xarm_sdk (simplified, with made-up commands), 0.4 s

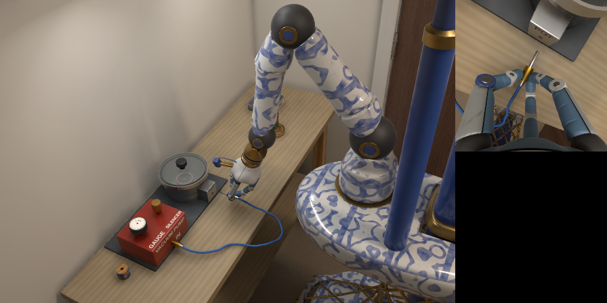R 422 84 48, 35 9 -93, 1 -100 -9, 7, tips 0 -24 145, 5 0 147, -5 2 147. Base. Camera -144 919 1066, 44 -63 -64, -86 -51 -9
arm.set_servo_cartesian([422.0, 83.6, 48.2, -174.6, -20.6, -1.5])
arm.set_gripper_position(40)
arm.move_thumb(0.0, -24.0, 145.5)
arm.move_index(5.3, 0.5, 146.7)
arm.move_middle(-4.6, 1.6, 146.6)
base.move(0.0, 0.0, 0.0)

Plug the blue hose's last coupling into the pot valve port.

arm.set_servo_cartesian([431.0, 90.6, 36.8, -174.5, -20.5, -1.4])
arm.set_gripper_position(102)
arm.move_thumb(0.0, -12.0, 140.5)
arm.move_index(-15.8, -8.5, 132.7)
arm.move_middle(15.4, -8.4, 132.6)
base.move(0.0, -0.1, 0.0)
